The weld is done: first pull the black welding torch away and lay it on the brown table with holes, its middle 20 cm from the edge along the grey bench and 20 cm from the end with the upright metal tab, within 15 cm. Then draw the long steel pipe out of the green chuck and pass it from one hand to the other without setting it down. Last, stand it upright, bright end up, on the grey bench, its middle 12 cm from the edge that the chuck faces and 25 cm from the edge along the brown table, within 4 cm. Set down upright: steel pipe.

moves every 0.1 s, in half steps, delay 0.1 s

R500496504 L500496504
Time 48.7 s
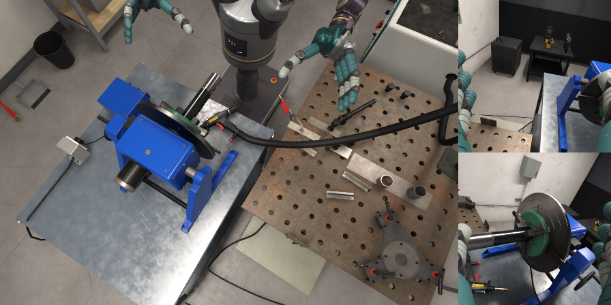C571 R425712449535507407413464465202t500381732i537616735m500616735r463616735e430622594 L566707378458508410410484541202t500620732i537383734m500383734r463383734e654666549

Li500497499r500497499
Li500483493r500483493
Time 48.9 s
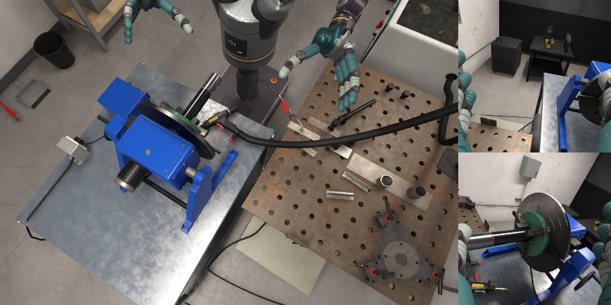C571 R425712449535507407413464465202t500381732i537616735m500616735r463616735e430622594 L566707378458508410410484541202t500620732i537383734m500383734r463383734e654666549

Li500472487r500472487
Li500464478r500464478
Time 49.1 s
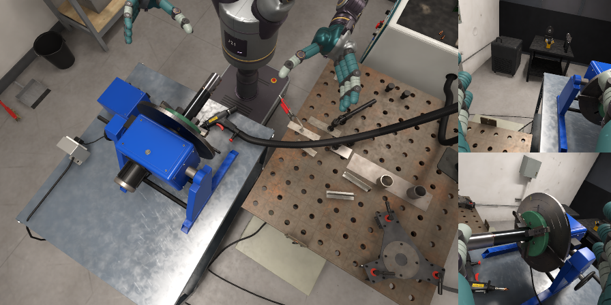C571 R425712449535507407413464465202t500381732i537616735m500616735r463616735e430622594 L566707378458508410410484541202t500620732i537372730m500383734r463372730e654666549

Li500474482r500474482
Li500481485r500481485
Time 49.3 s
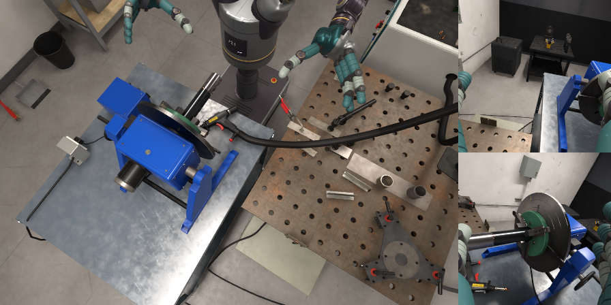C571 R425712449535507407413464465202t500381732i537616735m500616735r463616735e430622594 L566707378458508410410484541202t500620732i537349717m500383734r463349717e654665549

hold
hold
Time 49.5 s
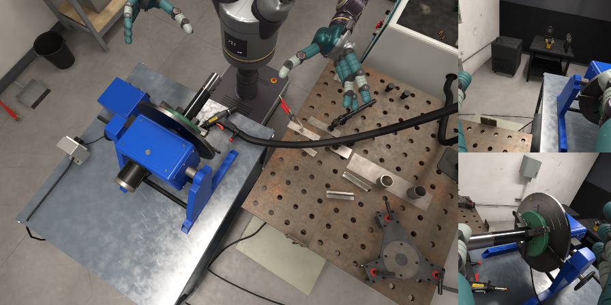C571 R425712449535507407413464465202t500381732i537616735m500616735r463616735e430622594 L566707378458508410410484541202t500620732i537339709m500383734r463339709e654665549

Lt500499500m500501500
L497500505498502499500t500494500m500506500
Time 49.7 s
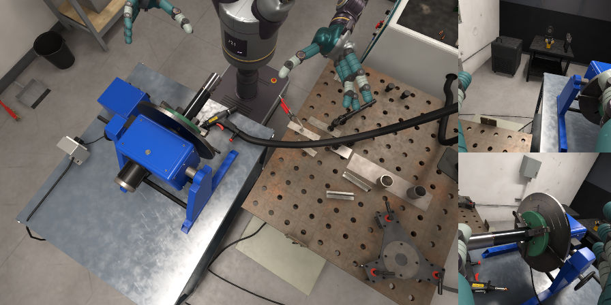C571 R425712449535507407413464465202t500381732i537616735m500616735r463616735e430622594 L566707378458508410410484541202t500619732i537336707m500383734r463336707e654666549

L493508505499504497500t500489500m500512500
R501498503 L489518507501508494500t500489500m500512500
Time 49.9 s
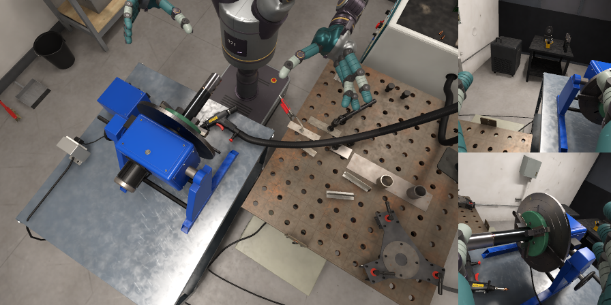C571 R425712449535507407413464465202t500381732i537616735m500616735r463616735e430622594 L566707378457508410410485542199t500615732i537336706m500388735r463336706e655666549

L484526507500514491500t500491500m500511500
L478536510500518488500t500493500m500511500
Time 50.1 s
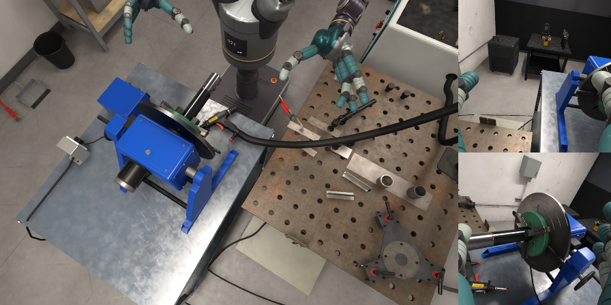C571 R425712449535507407413464465202t500381732i537616735m500616735r463616735e430622594 L564710378454509412412487545183t500608732i537336706m500397735r463336706e656669548

L473544510501522487500t500494500m500511500
L470552513502524485500t500494499m500511499
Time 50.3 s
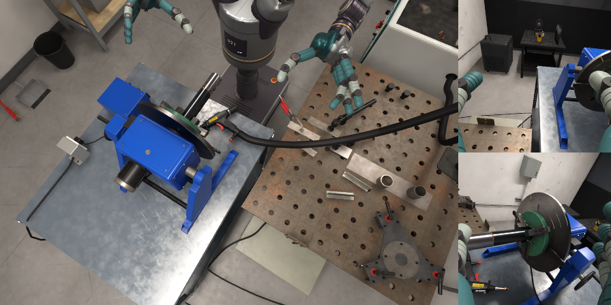C571 R425712449535507407414464465202t500381732i537616735m500616735r463616735e430622594 L561715379448511415415492552172t500604733i537336706m500404735r463336706e661676546

L466558515503526483500t500493499m500511500
L464560514504526481500t500492499m500512500
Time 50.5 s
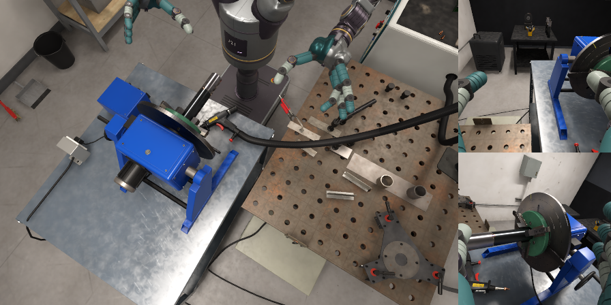C571 R425712449535507407414464465202t500381732i537616735m500616735r463616735e430622594 L557721380441514421420496560161t500600732i537336706m500411734r463336706e667688542

L463560513504528481500t500491500m500513500
L463558513504528481500t500491500m500512500
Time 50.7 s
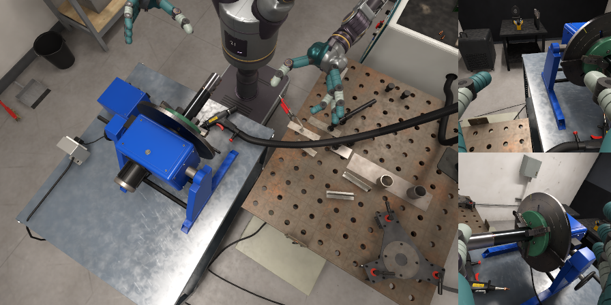C571 R425712449535507407414464465202t500381732i537616735m500616735r463616735e430622594 L553728382434518427426501567148t500595732i537336706m500419735r463336706e672700538

L462558515502526480500t500491500m500512500e515584442
L463558513502526480500t500491500m500512500e509564440
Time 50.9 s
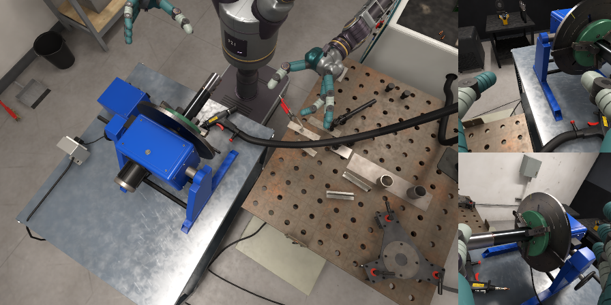C571 R425712449535507407414464465202t500381732i537616735m500616735r463616735e430622594 L549735383428523435434506575136t500590732i537336706m500426734r463336706e675713532

L460558514504526481500t500490500m500512500e503546437
L461558512505526480500t500489500m500512500e499534433
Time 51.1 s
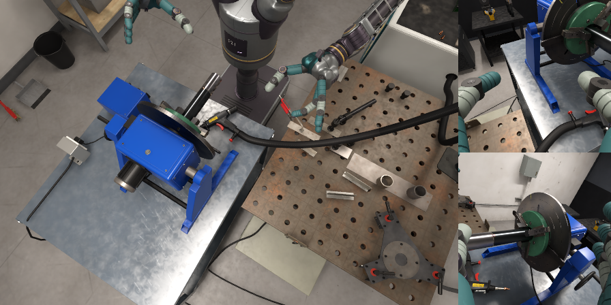C571 R425712449535507407414464465202t500381732i537616735m500616735r463616735e430622594 L544742384423528442443510581123t500585732i537336706m500434734r463336706e676722526

L461560512503526479500t500489500m500512500e496524431
L458558513502528480500t500489500m500512500e491488431
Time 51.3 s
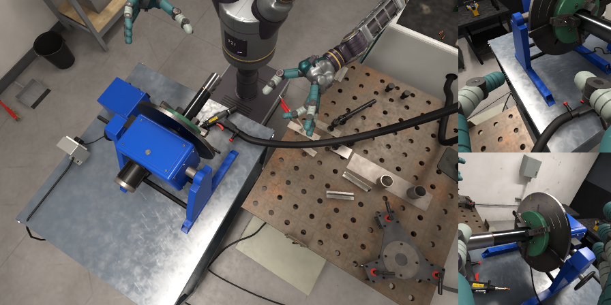C571 R425712449535507406413464465202t500381732i537616735m500616735r463616735e430622594 L540749386420534451452513587109t500579732i537336706m500441734r463336706e676727519

L458558513502528480500t500490500m500512500e490476430
L461558512502526480500t500489500m500510500
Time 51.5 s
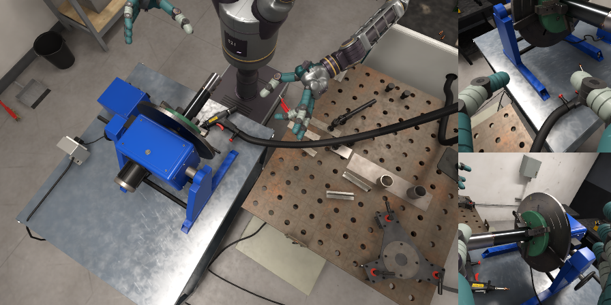C571 R425713449535507407413464465202t500381732i537616735m500616735r463616735e430622594 L535756387417539460463516592096t500572732i537336706m500449735r463336706e676729511

L461558512500526479500t500488500m500505500
L460560514501526478500t500488500m500503500
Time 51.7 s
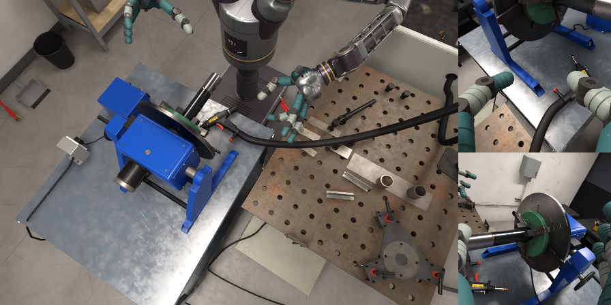C571 R425712449535507406413464465202t500381732i537616735m500616735r463616735e430622594 L531763388416545469474518595083t500566732i537336706m500455735r463336706e674729504

L458558513501526478500t500488500m500502500
L456558512500526479500t500488500e471490414
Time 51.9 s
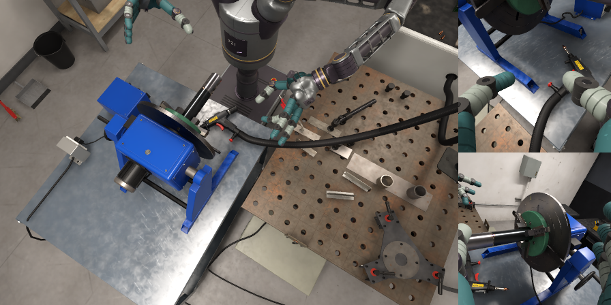C571 R425712449535507406413464465202t500381732i537616735m500616735r463616735e430622594 L526770390417550478486519597075t500559732i537336706m500456735r463336706e672729496

L456558512500526479500t500488500e468492415
L458558513500526479500t500495499i500503503m500509498r500503503e464486415
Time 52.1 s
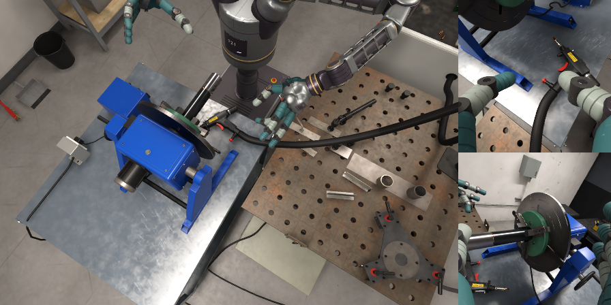C571 R425712449535507406413464465202t500381732i537616735m500616735r463616735e430622594 L522777391418556486497520598067t500552732i537336706m500457734r463336706e670729487

L458558513500526479500t500498500i500499500m500501500r500499500e461486415
L456558512500526479500t500497500i500499500m500501500r500499500e456484415
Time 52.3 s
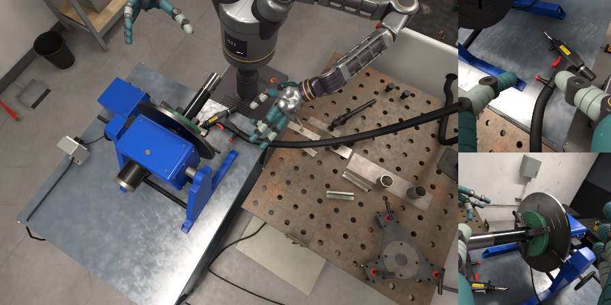C571 R425712449535507406413464465202t500381732i537616735m500616735r463616735e430622595 L518784392421561495509519598059t500548732i537337707m500461734r463337707e666729478

L456558512500526479500m500496501e450484414
L455558514499526478500t500498500e444490413
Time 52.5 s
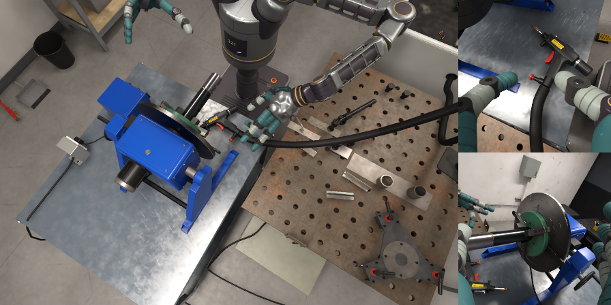C571 R425713449535507406413464465202t500381732i537616735m500616735r463616735e430622595 L513791394425566503520518596059t500547732i537335706m500460734r463335706e661729469

L456556512499526478500i500499499r500499499
L456558512499526478500
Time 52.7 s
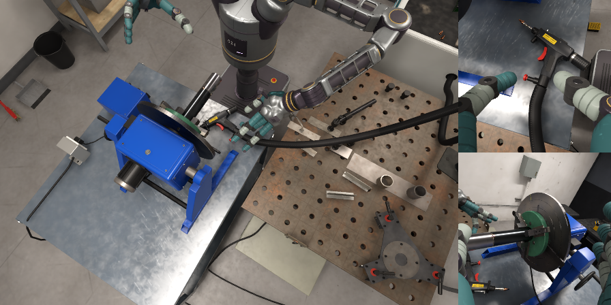C571 R425712449535507406413464465202t500381732i537616735m500616735r463616735e430622595 L509798395431571511531516594059t500546732i537338709m500458734r463338709e656729459

L456558512498524480500m500499500
L458554513497522482500
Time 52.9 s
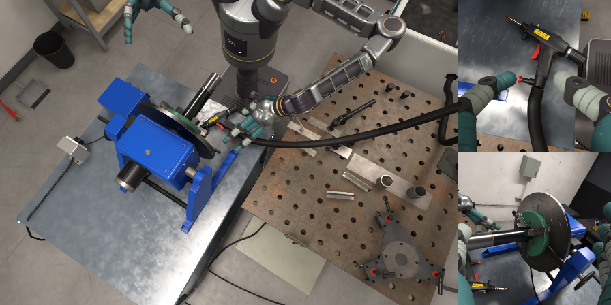C571 R425712449535507406413464465202t500381732i537616735m500616735r463616735e430622595 L504805396437576518542513590060t500546732i537338708m500458734r463338708e648729450

L463548513498522483500
L469538510497518485500
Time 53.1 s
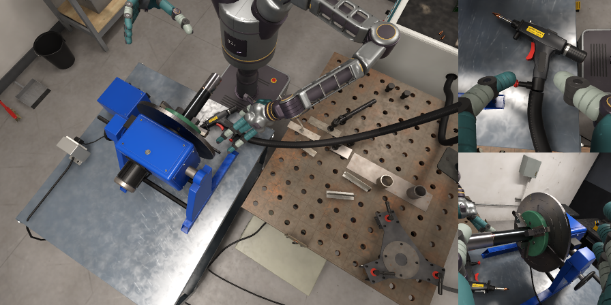C571 R425712449535507406413464465202t500381732i537616735m500616735r463616735e430622595 L500812397444579523551511586060t500546732i537338708m500458734r463338708e641729443

L474528508498514487500
L483518509498508492500
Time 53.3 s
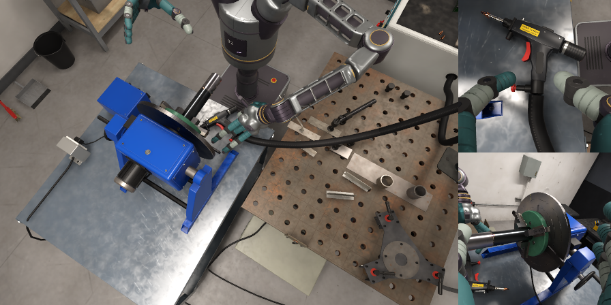C571 R425712449535507406413464465202t500381732i537616735m500616735r463616735e430622595 L497816398449582528557508582060t500546732i537338708m500457734r463338708e635729436

L490510506496504495500
L495502504497502498500
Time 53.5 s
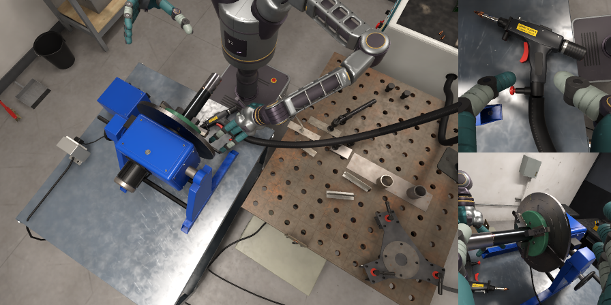C571 R425712449535507406413464465202t500381732i537616735m500616735r463616735e430621595 L496818399452583529559506580060t500546732i537338708m500457734r463338708e631729433

hold
L501496503
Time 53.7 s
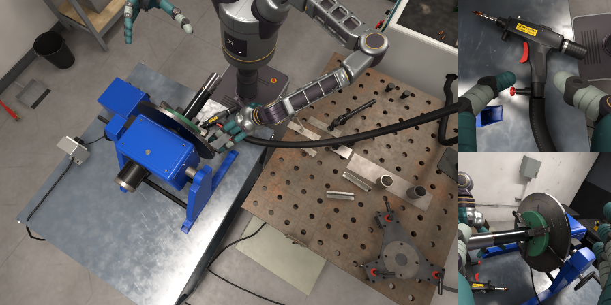C571 R425712449535507407413464465202t500381732i537616735m500616735r463616735e430622595 L495819399453584529560507580060t500546732i537338708m500457734r463338708e630728432

hold
hold
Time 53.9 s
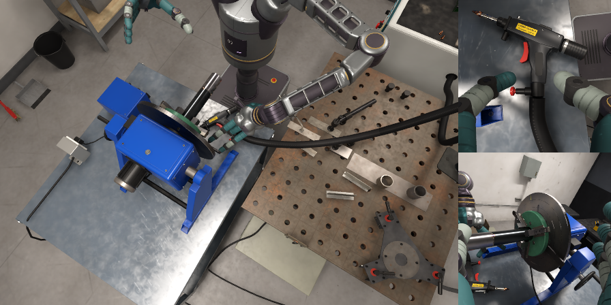C571 R425712449535507407413464465202t500381732i537616735m500616735r463616735e430622595 L495819399453584528560507580060t500546732i537338708m500457734r463338708e630728432

hold
L500494504
Le500506500
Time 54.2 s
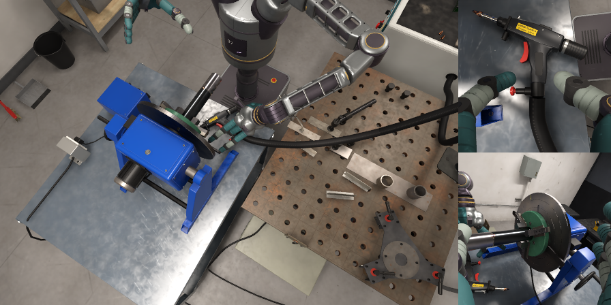C571 R425712449535507407413464465202t500381732i537616735m500616735r463616735e430622595 L495819399453584528560507580060t500546732i537338708m500457734r463338708e630728432

Re496502495 L500494504
hold
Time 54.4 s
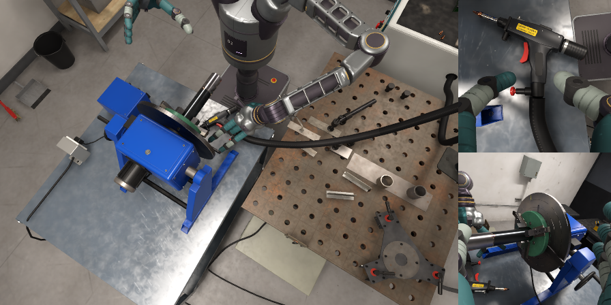C571 R425713449535507407413464465202t500381732i537616735m500616735r463616735e430622595 L495819399453584528560507580060t500546732i537338708m500457734r463338708e630728433

R498494503
hold
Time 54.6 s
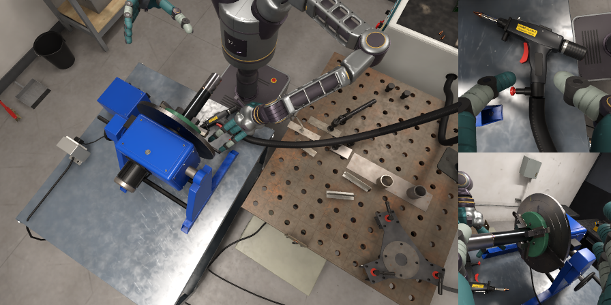C571 R425712449535507407414464465202t500381732i537616735m500616735r463616735e430622595 L495818399453584528560507580060t500546732i537338708m500457734r463338708e630728433

L498500503
L498504503
